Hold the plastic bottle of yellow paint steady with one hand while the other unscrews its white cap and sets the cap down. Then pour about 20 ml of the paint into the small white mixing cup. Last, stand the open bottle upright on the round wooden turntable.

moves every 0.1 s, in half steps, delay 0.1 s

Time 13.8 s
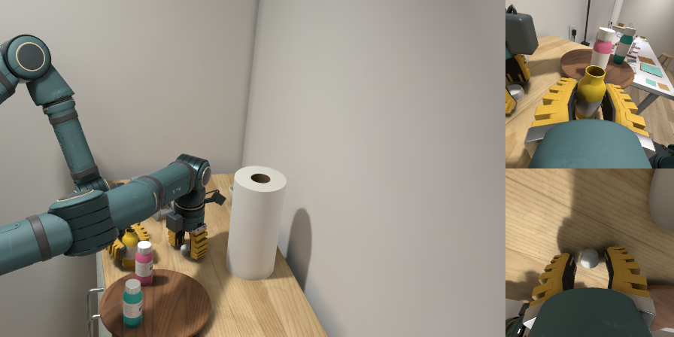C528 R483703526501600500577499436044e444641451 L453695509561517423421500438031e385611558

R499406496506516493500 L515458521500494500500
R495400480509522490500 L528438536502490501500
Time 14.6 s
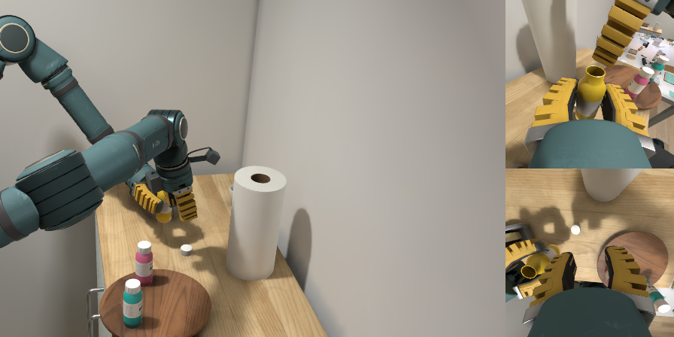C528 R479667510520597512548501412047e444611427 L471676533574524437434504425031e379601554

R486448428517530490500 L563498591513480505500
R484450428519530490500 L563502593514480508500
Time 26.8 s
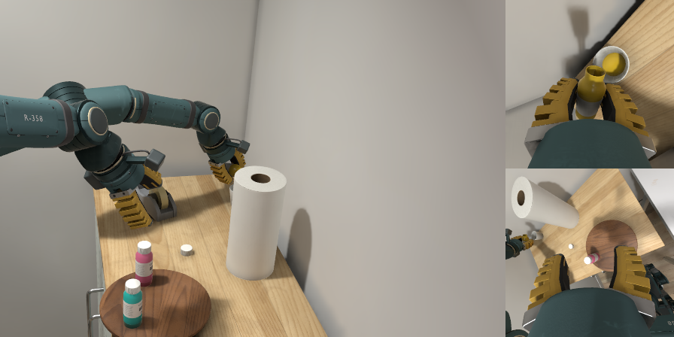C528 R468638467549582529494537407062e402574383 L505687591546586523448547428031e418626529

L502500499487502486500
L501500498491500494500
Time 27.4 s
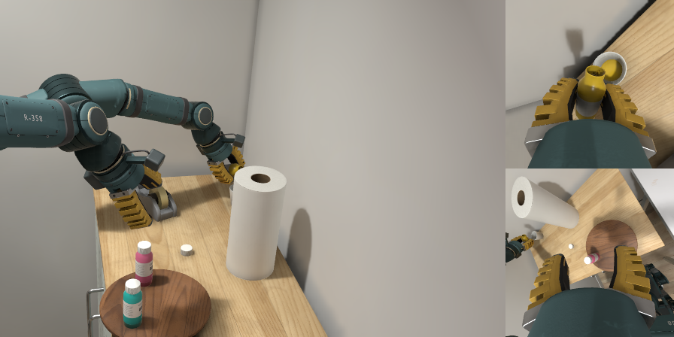C528 R468638467549582529494537407062e402574383 L505687591553583515452544424031e415624534

hold
hold
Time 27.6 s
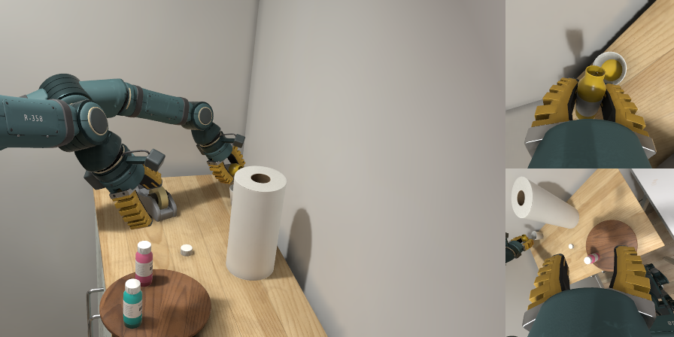C528 R468638467549582529494537407062e402574383 L505687591553583515452544424031e415624534

hold
hold
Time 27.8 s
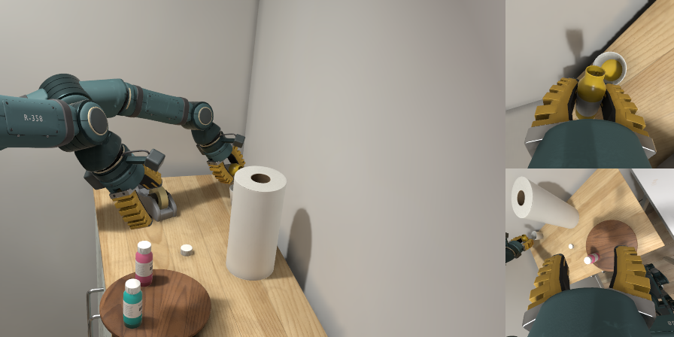C528 R468638467549582529494537407062e402574383 L505687591553583515452544425031e415624534

hold
L501498498495500495500
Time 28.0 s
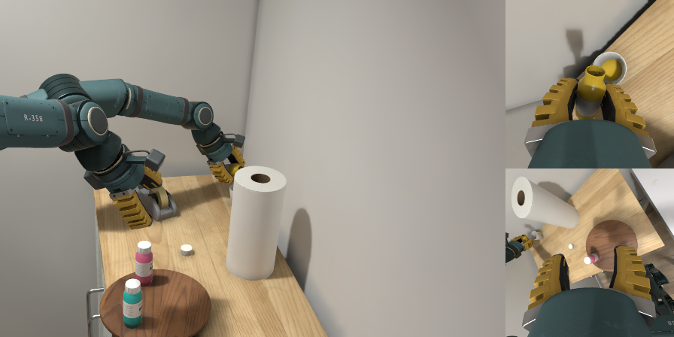C528 R468638467549582529494537407062e402574383 L505687591553583515452544425031e415624534

L499496496488500489500e492490508
L498492493480500482500
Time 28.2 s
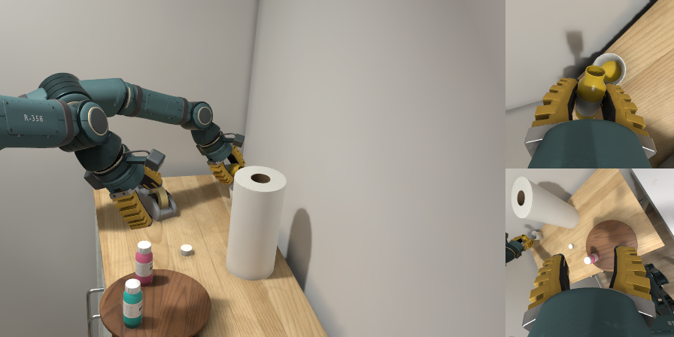C528 R468638467549582529494537407062e402574383 L506687591555582513453544423031e414624535

L498490491475500477500
L499486489474500475500
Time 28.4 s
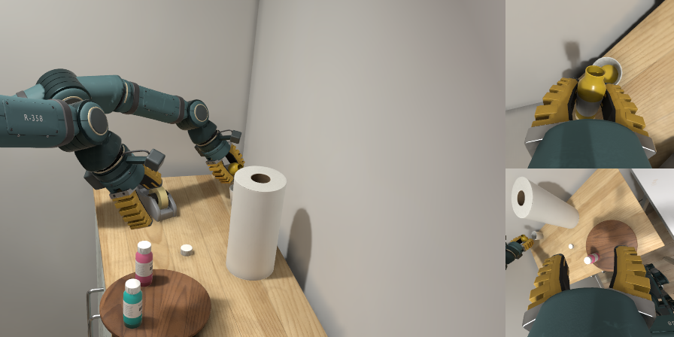C528 R468638467549582529494537407062e402574383 L505686590561579506456540420031e413622536

L497486487474500475500
L496484483472502474500
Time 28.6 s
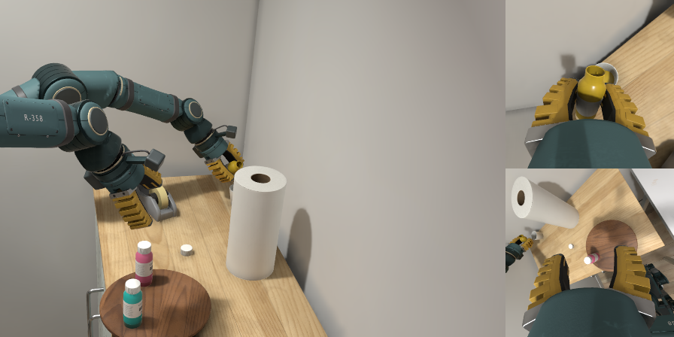C528 R468638467549582529494537407062e402574383 L505684588568573499459536416031e409620540

L496484476472504474500
L492482467473506476500
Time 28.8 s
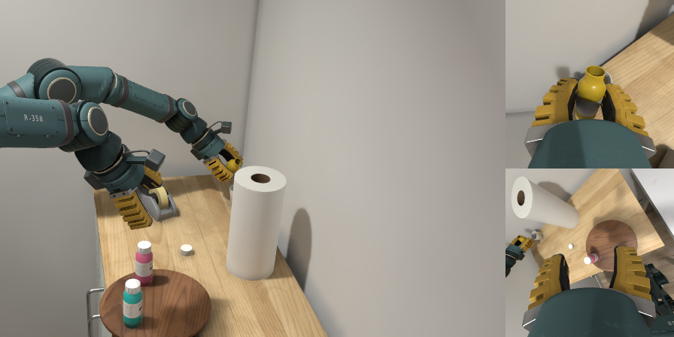C528 R468638467549582529494537407062e402574383 L505683586575566491462531413031e406619544

L487478455473508476500
L480474441473510476500
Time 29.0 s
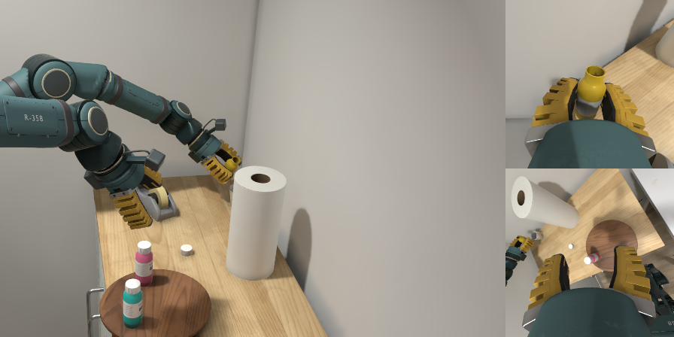C528 R468638467549582529494537407062e402574383 L504681584578560485463527411031e402617548

L473472429473512478500
L466470417474516481500
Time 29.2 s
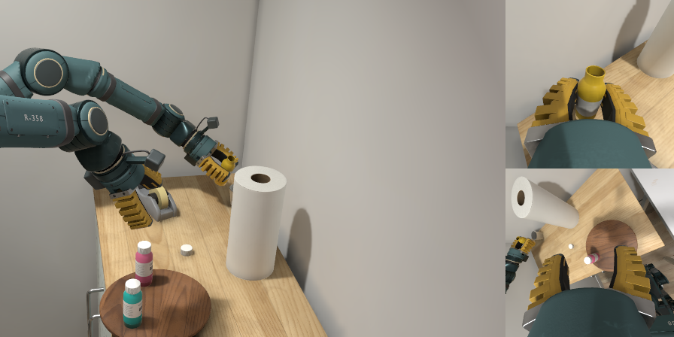C528 R468638467549582529494537407062e403574383 L501678576583549475461519410031e397615551

L464468410476518481500
L461470405479520484500
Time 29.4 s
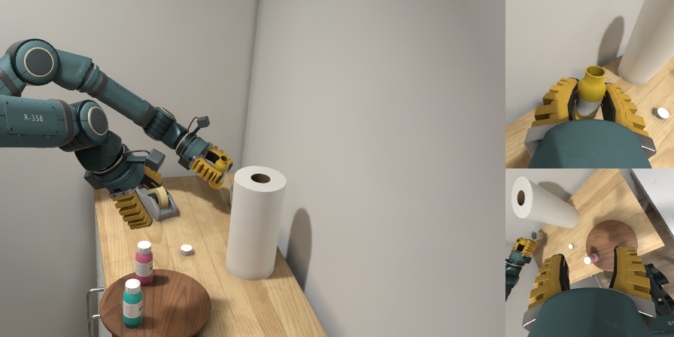C528 R468638467549582529494537407062e403574383 L497674567585540466457514411031e392611553

L462474401480522489500
L466478400482524491500
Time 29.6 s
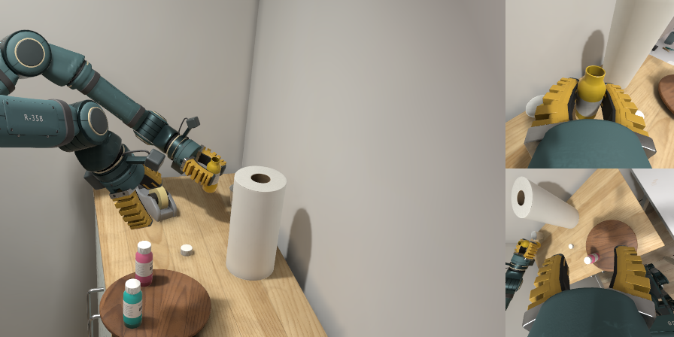C528 R468638467549582529494537407062e403574383 L493671557584533457452510413031e387607554

L469482397484526492500
L473488396485528494500
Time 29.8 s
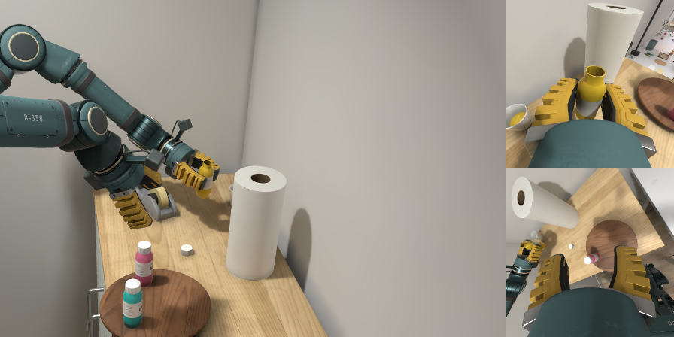C528 R468638467549582529494537407062e403574383 L489669546581527448445506417031e385605554

L480494396486532496500
L488500394488534497500
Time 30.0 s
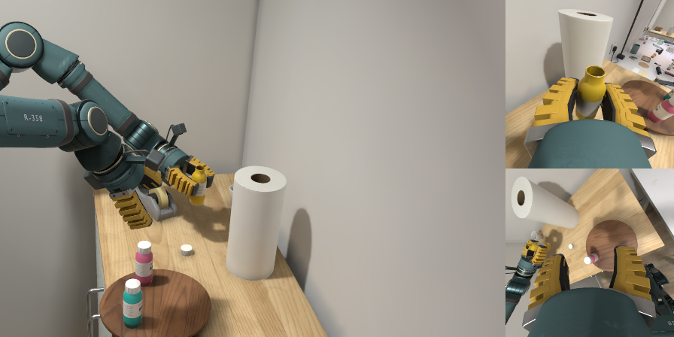C528 R468638467549582529494537407062e403574383 L486667535576522439437503422031e384604553

L495506393490536497500
L501514401494538498500
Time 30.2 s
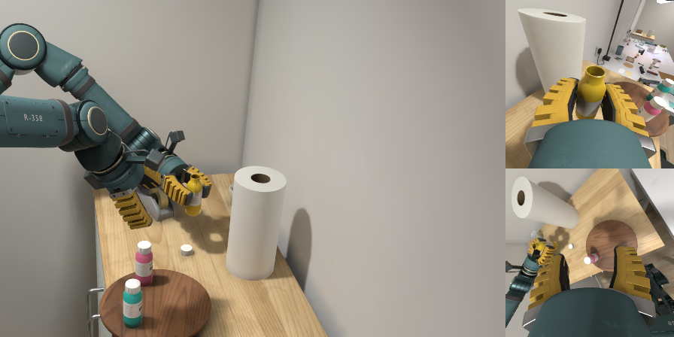C528 R468638467550582529494537407062e402574383 L485667526570520431430501429031e386604552

L506518404498538499500
L511522402500538500500
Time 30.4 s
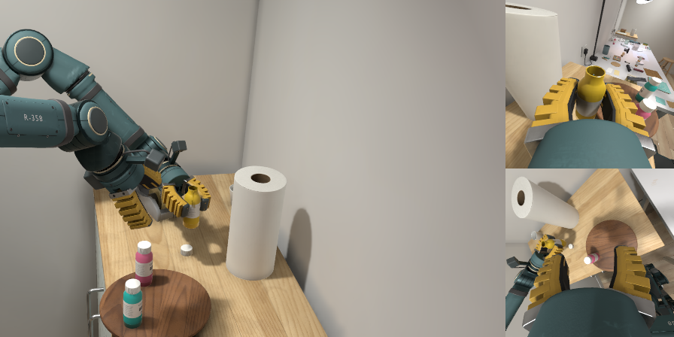C528 R468638467550582529494537407062e402574383 L485669513557517420419500442031e390606551

L516524401500538500500
L517528401500534500500
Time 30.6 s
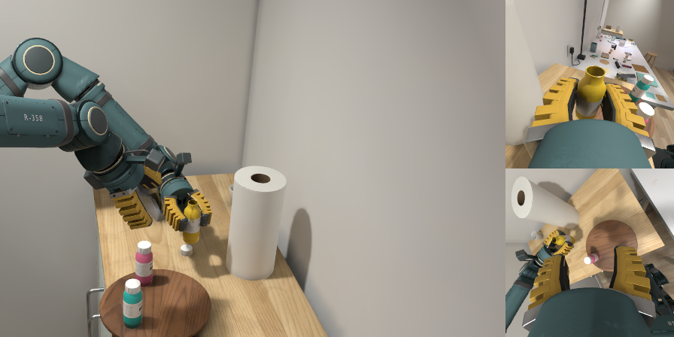C528 R468638467550582529494537407062e402574383 L486671502545517412411500454031e396610548

L516532405500528500500
L516538413500520500500
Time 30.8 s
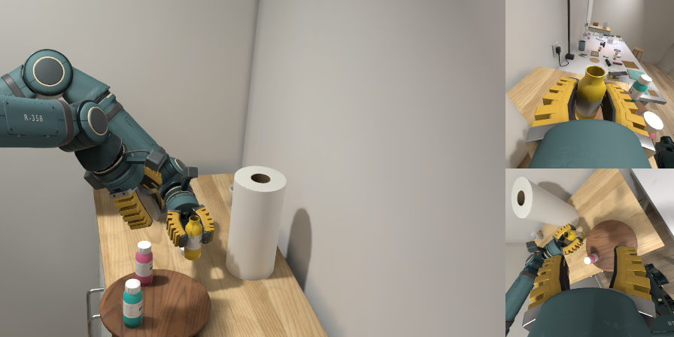C528 R468638467550582529494537407062e402574383 L488675492534517408406500465031e403614544

L517542428500510500500
L515542444
